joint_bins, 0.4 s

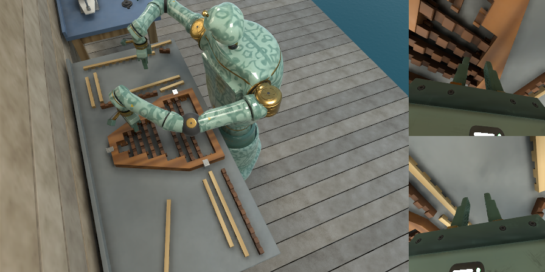R joints 64 87 -46 130 134 -119 -71, 361 -378 75, 0 0 -100, -43 -90 0, 30. L joints 92 -10 -65 50 114 -131 -69, 573 -54 68, -1 1 -100, 15 -99 -1, 30. Torso joints 258. Base. Camera 653 669 1080, -28 -44 -86, -85 52 1

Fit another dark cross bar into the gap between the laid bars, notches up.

125 137 128 128 123 139 110 71 128 119 130 113 119 134 113 70 128 128 128 128
